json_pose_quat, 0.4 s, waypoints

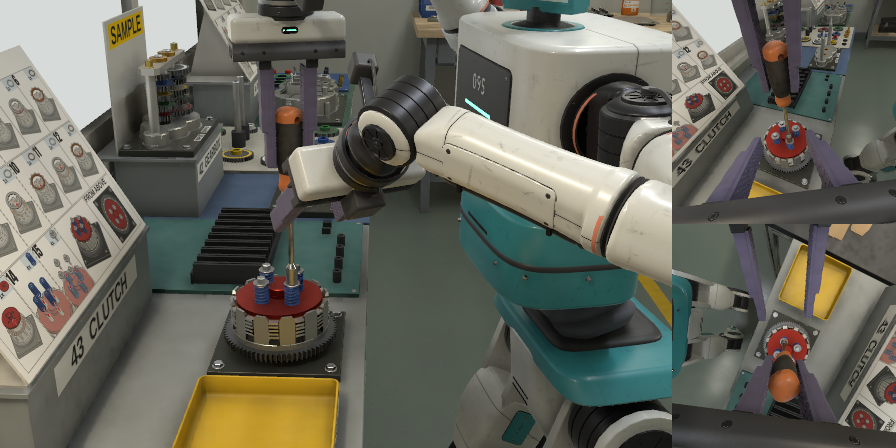R 400 51 270, 0 0 -100, 100 7 0, 33. L 384 130 224, 22 -77 -60, -96 -28 0, 65. Base. Camera 484 970 549, -14 -92 -37, -99 15 0
{"right": {"position": [0.400, 0.051, 0.270], "rotation": [0.000, 0.682, 0.732, 0.001], "gripper": 0.033}, "left": {"position": [0.384, 0.130, 0.224], "rotation": [0.268, 0.717, -0.538, 0.355], "gripper": 0.065}, "base": [0.000, 0.000, 0.000]}

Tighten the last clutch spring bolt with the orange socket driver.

{"right": {"position": [0.399, 0.052, 0.270], "rotation": [0.001, 0.702, 0.712, 0.001], "gripper": 0.048}, "left": {"position": [0.384, 0.131, 0.223], "rotation": [0.269, 0.715, -0.539, 0.354]}}
